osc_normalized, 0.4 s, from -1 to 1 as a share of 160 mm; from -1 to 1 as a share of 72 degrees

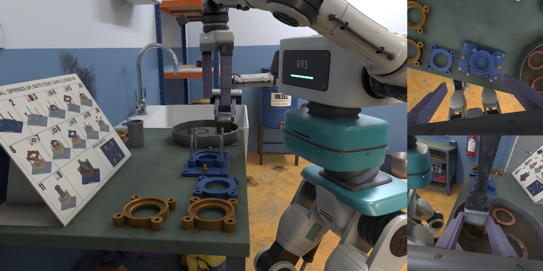R 227 -362 73, 37 83 -42, 92 -39 3, 50. L 367 -60 204, 0 0 -100, 0 -100 0, 128. Base. Camera 648 726 331, -28 -92 -27, -95 30 -2

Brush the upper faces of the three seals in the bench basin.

[0.046, -0.023, -0.001, 0.037, 0.081, -0.001, 0.38, 0.000, 0.000, 0.000, 0.000, 0.000, 0.000, -1.00, 0.000, 0.000, 0.000]
